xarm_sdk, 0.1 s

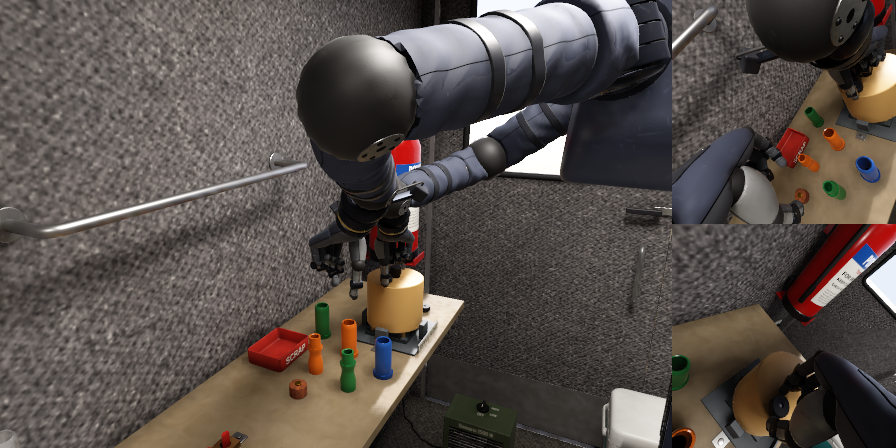R 458 15 915, 0 0 -100, 42 -91 0, 17, tips 16 25 125, 16 69 126, 6 44 65, -9 40 58, -22 39 53. L 423 223 977, 0 0 -100, -92 39 0, 29, tips 15 -17 124, 15 -77 125, 6 -44 74, -10 -40 66, -21 -39 60. Base. Camera -20 852 1305, 57 -78 -27, -81 -58 -2
right.set_servo_cartesian([458.2, 14.9, 915.2, 180.0, 0.2, 25.1])
right.set_gripper_position(146)
right.move_thumb(15.8, 25.1, 124.8)
right.move_index(16.0, 69.4, 125.8)
right.move_middle(6.3, 43.7, 65.4)
right.move_ring(-9.4, 39.6, 58.1)
right.move_little(-21.7, 39.3, 52.8)
left.set_servo_cartesian([422.8, 222.7, 977.2, -179.9, 0.0, -113.1])
left.set_gripper_position(253)
left.move_thumb(14.8, -16.6, 124.1)
left.move_index(14.7, -76.8, 125.3)
left.move_middle(6.1, -43.5, 74.2)
left.move_ring(-9.9, -40.1, 66.1)
left.move_little(-21.2, -38.8, 59.8)
base.move(0.0, 0.0, 0.0)

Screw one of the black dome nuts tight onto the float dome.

right.set_servo_cartesian([458.9, 14.9, 915.1, 179.9, -0.1, 30.9])
right.set_gripper_position(149)
right.move_thumb(15.7, 24.7, 124.8)
right.move_index(16.0, 68.9, 125.8)
right.move_middle(6.3, 43.7, 67.5)
right.move_ring(-9.5, 39.6, 59.6)
right.move_little(-21.6, 39.3, 54.4)
left.set_servo_cartesian([423.0, 222.7, 977.0, -179.9, 0.0, -113.1])
left.set_gripper_position(256)
left.move_index(14.6, -76.7, 125.3)
left.move_middle(6.5, -43.2, 74.5)
left.move_ring(-9.9, -40.1, 65.8)
left.move_little(-20.9, -38.8, 59.9)
